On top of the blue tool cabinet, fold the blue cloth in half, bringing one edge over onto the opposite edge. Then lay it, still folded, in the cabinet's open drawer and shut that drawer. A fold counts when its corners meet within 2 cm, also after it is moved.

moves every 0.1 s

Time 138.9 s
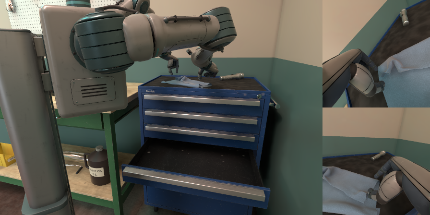C518 R558535512486579560583476550016t515523622i515572623m506537587r491531578l482532570e537487386 L519536565511599511429516431015t515477622i515428623m506464587r492468578l482468570e476453473

R495491502487498499500 L468494477494501506500
R495493502489498499500 L471498479494500506500e496486484
R496496501491499499500e492491509 L478499484496500505500e499491487
R497498501494499500500e494494507 L485500489497500504500e499495492
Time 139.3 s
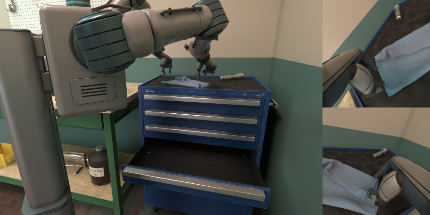C518 R556533512487587547581483555016t515523622i515572623m506537587r491531578l482532570e533481390 L508534556504600505428506430015t515477622i515428623m506464587r492468578l482468570e473447466

L492499494e499497496
R499500500499500500500 Le500499498
hold
L500501500
hold
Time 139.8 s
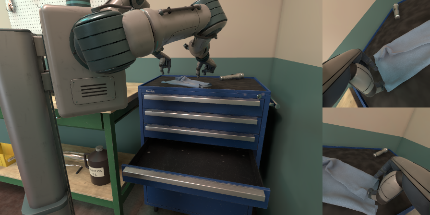C518 R556533512486588546581484556016t515523622i515572623m506537587r491531578l482532570e532480391 L506534555503600503428504430015t515477622i515428623m506464587r492468578l482468570e473446465

hold
R502505501498500502500t500499500i500501500 L500505501499500501500t500496499i500501500m500500499
R504511501495500505500 L500510501498500502500t500500501i500497500m500499500
R504518501493499507500 L500516502498499502500t500495499i500503500m500500499r500501499l501500500
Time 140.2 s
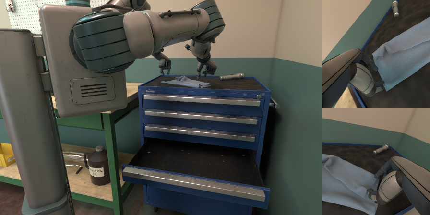C518 R557536512482589541582490557017t515523622i515572623m506537587r491531578l482532570e531482392 L506537555501600502428502430014t515475622i516428623m506464586r492468578l482468570e474447466

R505521501493499507500 L499519503498499502500t500503500i500499500m500500501r500501500l500500501
R504519501494499506500 L499518502498499502500t500502500
R502516500496499505500 L499514501498499502500
R501514500 L499513500r500500499
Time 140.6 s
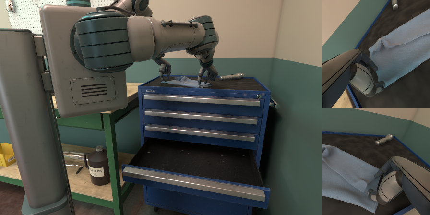C518 R558544512474590534581502558017t515522622i515572623m506537587r491531578l482532570e529490397 L505545556498600498430498429016t515477622i516428623m506464587r492469579l482468570e475450469

R501512500499500500500 L499512500e503506504
R500508500 L500507500e503504501
L500503500
hold
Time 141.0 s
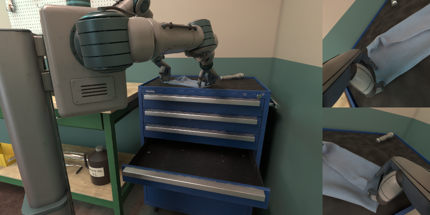C518 R558547512474591533581502558017t515522622i515572623m506537587r491531578l482532570e528492398 L505547556498600498430498429016t515477622i516428623m506464587r492469578l482468570e476452471

hold
hold
hold
R500501500 L500501500
R500502500 L500502500
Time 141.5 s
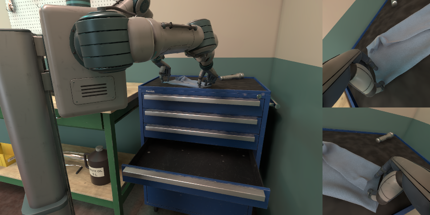C518 R558547512474591533581502558017t515522622i515572623m506537587r491531578l482532570e528492398 L505548556498600498430498429016t515477622i516428623m506464587r492469578l482468570e476452471

R500504500 L500504500
R500504500 L500505500t500496499i500502500m500500499
R500505500 L500505500t501490498i501508499m500501496r500501496l501500497
R500506501 Lt501484496i501514498m500502496l502501496
